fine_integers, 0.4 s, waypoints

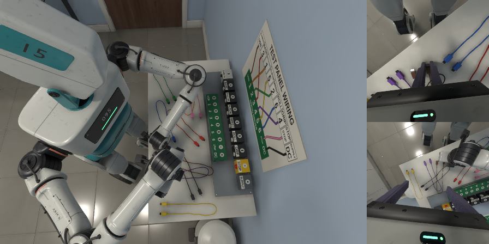R 434 -77 308, 0 0 -100, 0 100 0, 128. L 316 29 13, 0 0 -100, -4 100 0, 15. Base. Camera 503 -131 1069, -15 33 -93, 90 43 1
43350,-7738,30752,-3,-31413,-4,12800,31591,2915,1262,687,-31387,-3,1495,0,0,0

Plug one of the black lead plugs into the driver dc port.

44860,-7811,28596,-1050,-31393,5,8800,32112,3206,3405,481,-31395,-2,0,6,0,-3
